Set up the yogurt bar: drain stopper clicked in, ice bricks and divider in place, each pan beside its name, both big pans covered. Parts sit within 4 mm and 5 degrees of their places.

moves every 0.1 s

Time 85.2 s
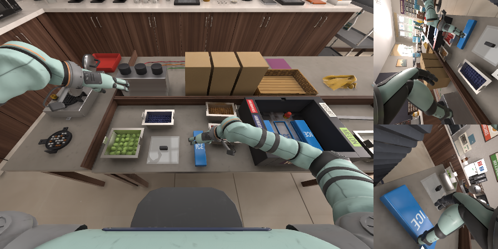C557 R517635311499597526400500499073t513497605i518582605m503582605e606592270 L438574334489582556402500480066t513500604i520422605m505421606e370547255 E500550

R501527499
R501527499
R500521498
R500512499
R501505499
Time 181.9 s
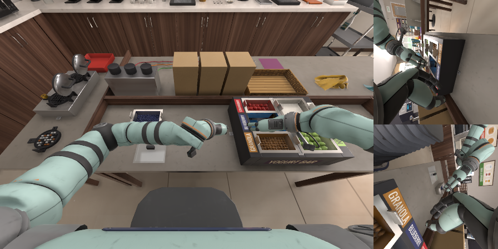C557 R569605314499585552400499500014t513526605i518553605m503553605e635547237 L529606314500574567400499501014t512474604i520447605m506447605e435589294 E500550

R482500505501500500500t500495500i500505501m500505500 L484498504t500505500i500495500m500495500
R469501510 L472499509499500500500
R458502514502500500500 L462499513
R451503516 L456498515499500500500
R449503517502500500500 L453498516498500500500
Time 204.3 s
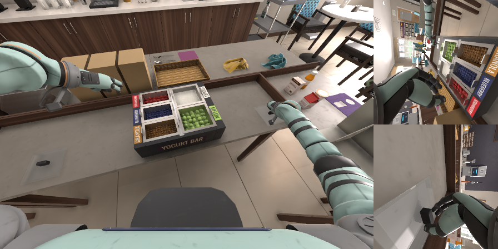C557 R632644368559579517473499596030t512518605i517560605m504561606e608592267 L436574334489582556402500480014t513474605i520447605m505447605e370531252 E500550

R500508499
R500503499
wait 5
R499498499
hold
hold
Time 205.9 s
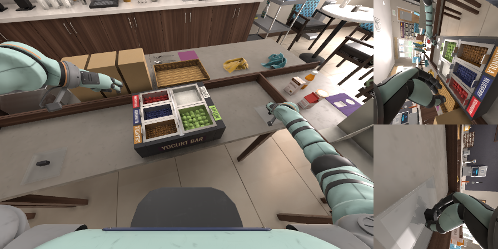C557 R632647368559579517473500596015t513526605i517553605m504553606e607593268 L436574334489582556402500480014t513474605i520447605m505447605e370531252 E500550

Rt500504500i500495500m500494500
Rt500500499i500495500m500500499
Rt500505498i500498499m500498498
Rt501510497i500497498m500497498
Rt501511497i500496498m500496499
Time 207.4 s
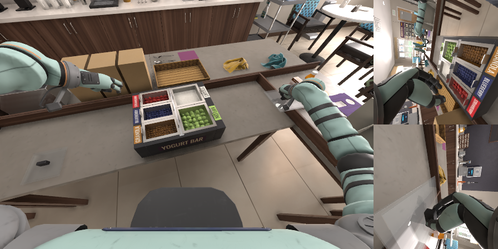C557 R632614367559579517473499596012t513527605i518551605m503551606e616583265 L436574334489582556402500480014t513474605i520447605m505447605e370531252 E500550

R500465499
R500476499
R500486499
hold
hold
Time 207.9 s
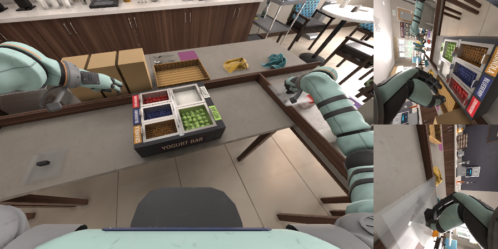C557 R632605367559579517473500596012t513527605i518551605m503551606e618579266 L436574334489582556402500480014t513474605i520447605m505447605e370531252 E500550

hold
R499498499
hold
B499504500
B496511500
B493520500
R495494497500500499500 B490528500
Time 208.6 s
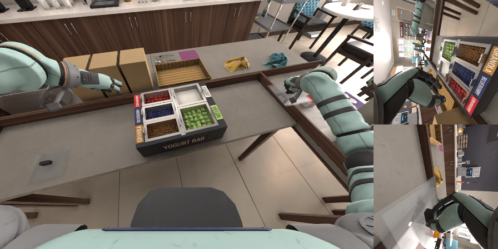C557 R631606367559579517473500596012t513527605i518551605m503551606e616579265 L436573333488582556402500480014t513474605i520447605m505447605e368531250 E500550

R495494497 B487536500
B485542500
B484548500
B482553500
B480558500
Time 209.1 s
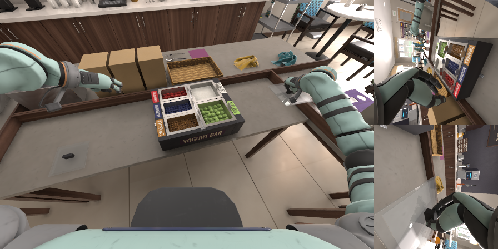C557 R632605367559579516473500596012t513527605i518551605m503551606e618579266 L436574333489582556402500480014t513474605i520447605m505447605e369531251 E500550

B478561500
B477564500
B477565501
B478565501
B478565500
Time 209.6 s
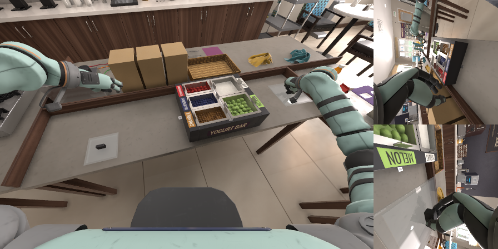C557 R632605368559579517473500596012t513527605i518551605m503551606e619579266 L436574334489582556402500480014t513474605i520447605m505447605e370531252 E500550

B478563500
B479559500
B481555500
B482551500
Rt499508497 B484546500
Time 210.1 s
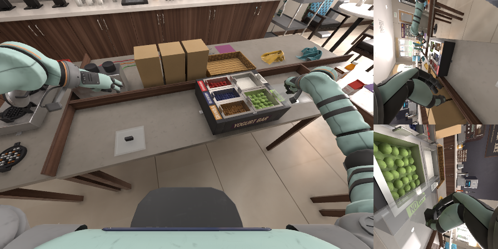C557 R633605368559579516473500596012t513527605i518551605m503551606e619579266 L437574334489582556402500480014t513474605i520447605m505448605e371531252 E500550

B486539500
B489532500
B492525500
B494516500
B497508500
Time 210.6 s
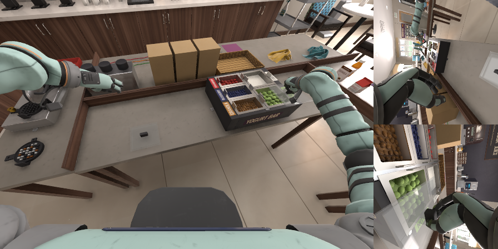C557 R633605368560579516473500596012t513527604i518551605m503551606e619579266 L437574334489582556402501480014t513474605i520447605m505447605e371531252 E500550

hold
hold
hold
hold
hold
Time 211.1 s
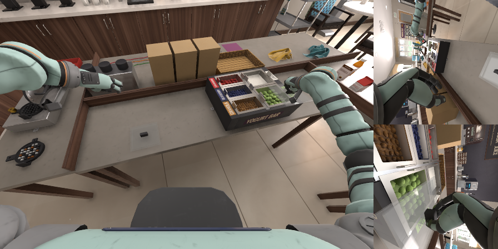C557 R632605367559579516473500596012t513527604i518551605m503551606e618579266 L436574334489582556402500480014t513474605i520447605m505447605e369531251 E500550

hold
hold
hold
R500497500
R497487503
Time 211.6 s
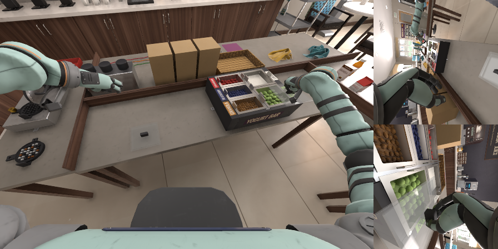C557 R632605368559579516473500596012t513527604i518551605m503551606e618579266 L436574334489582556402500480014t513474605i520447605m505447605e370531252 E500550

R493479508500499499500
R487483517
R482494524500499499500
R485511521
R490524513500499499500
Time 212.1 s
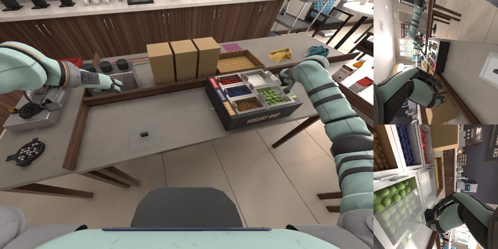C557 R627600376560578517472500596012t513527604i518551605m503551606e612577276 L436574334489582556402500480014t513474605i520447605m505447605e370531252 E500550

R495523506
R498515502501499500500
R499506500
hold
R499498499
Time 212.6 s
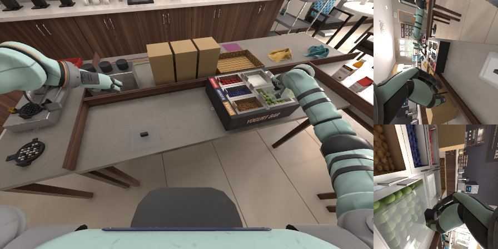C557 R624610380560578518471500596012t513527604i518551605m503551606e609580277 L436574334489582556402500480014t513474605i520447605m505447605e370531251 E500550

hold
hold
R500499498
R500500498
R499501499499501500500
R499504500
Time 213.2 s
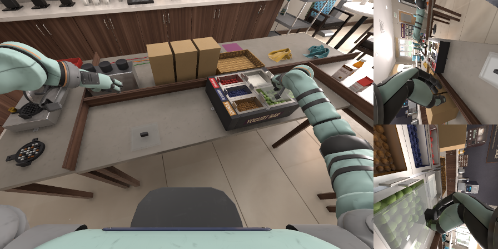C557 R624610380560578518471501596012t513527604i518551605m503551606e609580277 L436574334489582556402500480014t513474605i520447605m505447605e370531251 E500550

R499510499500501499500
R499515499
R500514499500500500500
R500510498
R500506498
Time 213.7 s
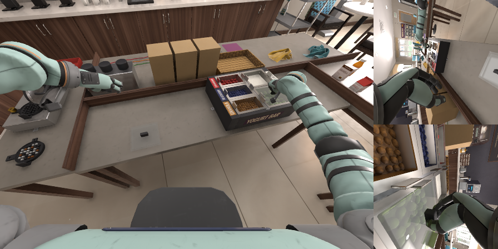C557 R624618380561578516472502596012t513527604i518551605m503551606e607582277 L436574333489582556402500480014t513474605i520447605m505447605e370531251 E500550

R500503499
hold
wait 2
Rt500506499
Rt500502500i500499500m500499500
Rt500499500i500501500m500501500
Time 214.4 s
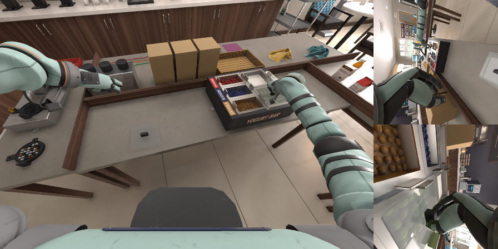C557 R624619380561578516472502596012t513526604i518551605m503551606e607583278 L436574334489582556402500480014t513474605i520447605m505447605e370531252 E500550

Ri500502500m500502500
Rt500499500i500502500m500502500
R500499499t500498500i500503500m500503500
Rt500494500i500506500m500507500
hold
hold
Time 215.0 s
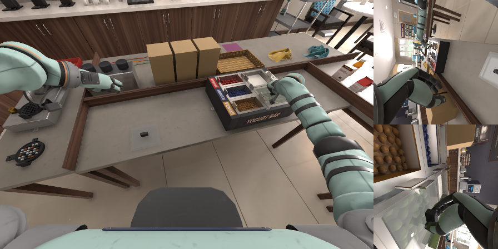C557 R624619380561578516472502596025t513521604i518558605m503558606e607583278 L436574334489582556402500480014t513474605i520447605m505447605e370531251 E500550

hold
Ri500501500
R500494498
R500488498
R500477499
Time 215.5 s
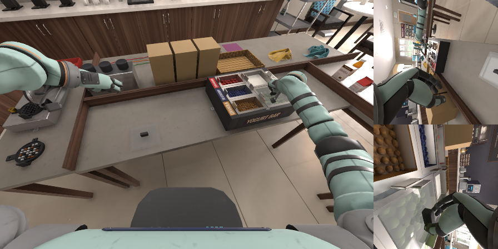C557 R624617380561578516472502596028t512519604i518560605m503560606e607582277 L436574334489582556402500480014t513474605i520447605m505447605e370531251 E500550

R500468499
R500471499
R500478499
R500487499
hold
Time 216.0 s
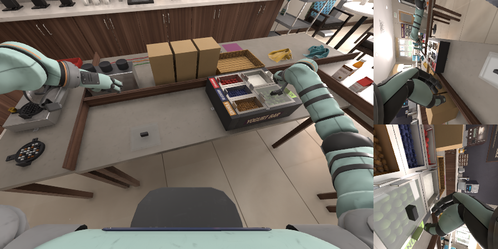C557 R624605380561578516472502596028t512519604i518560605m503560606e609578278 L436574334489582556402500480014t513474605i520447605m505448605e370531252 E500550

hold
hold
R495496494500497500500 L500501499499498499500t500505500i500496500m500495500
R489492489500494500500 L500504498498496497500t500508500i500492500m500492500
R480487481500489501500 L501509498497493494500
R473483474499485501500 L502513498495490491500
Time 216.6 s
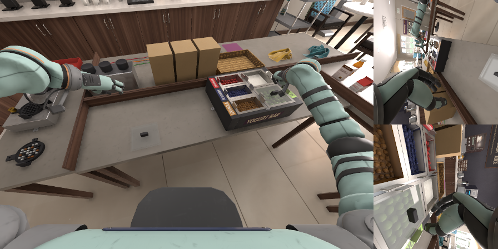C557 R619602376559578522463501593028t513519604i518560605m503560606e613579273 L436576333489584553404504474027t512480605i520441605m505441605e370532251 E500550

R468481470499483501500 L502515498494489490500
R466480469499482502500 L502516499494488489500
R466480469499481502500 L501516499494488489500
R466480469499481502500 L501517499493488489500
R466480469498481502500 L502517499493487489500
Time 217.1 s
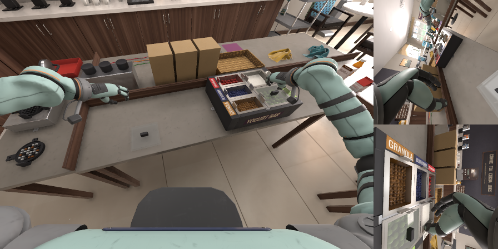C557 R600592360547579540434501575028t513519604i518560605m503560606e622576262 L438586333497592540414518452029t512481605i520439605m505440605e370536253 E500550

R466480470498481501500 L502517499494487490500
R466480470499481501500 L501517499494488490500
R466480469499481502500 L501517498494488489500
R466479470499481502500 L501516498494487489500
R466480470499481502500 L501516498493487489500
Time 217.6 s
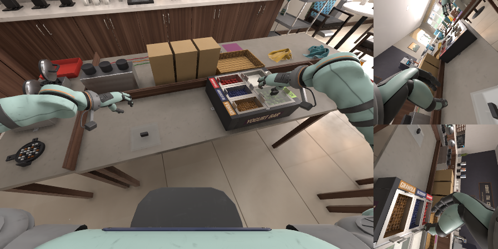C557 R583583346531580551414501551028t513519604i518560605m503560606e627569256 L439596332507595530431526432029t512481605i520439605m505440605e369542254 E500550

R467481471498482502500 L501518499493488489500
R470482473498483502500 L501517499494488489500
R477485480499487501500e500497503 L501517498494488489500
R485490487500491501500 L501517498493487490500
R493495493 L501517499493487490500
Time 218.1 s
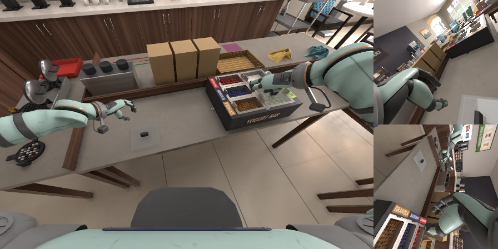C557 R566574333513581556403500523028t513519604i518560605m503560606e629566256 L440607332522596519458527414029t512481605i520439605m505440605e369552254 E500550

L502518499494488489500
L502518498494488489500
L501518498494488490500
R500498499 L500518498494487490500
L501519498493487489500
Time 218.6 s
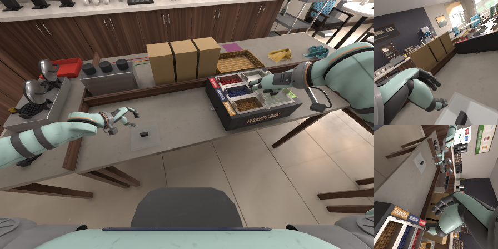C557 R566574333512582556402500522028t513519604i518560605m503560606e629566256 L441618331537592515485522404029t512481605i520439605m505440605e370566251 E500550

L501519498493488489500
L501519498494488490500
L501520498494488490500
L500520498494488489500
L501520498494488490500
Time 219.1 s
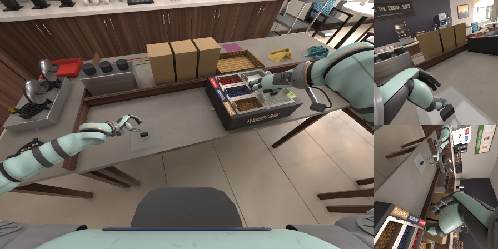C557 R566574333512582556402500522028t513519604i518560605m503560606e629566256 L442629331553584514511509401029t512481605i520439605m505440605e374579247 E500550

L501518498494489491500e508520494
L500513498496492493500e506513496
L500507499498495496500
L500502499499497498500
hold
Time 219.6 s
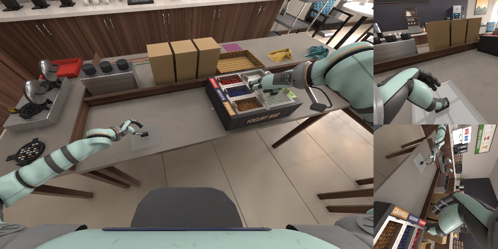C557 R566574333512582556402500522028t513519604i518560605m503560606e629566256 L442636331560579515525500403029t512481605i520439605m505440605e376586244 E500550

hold
L500502499
L500506499
L500509500
L501512500
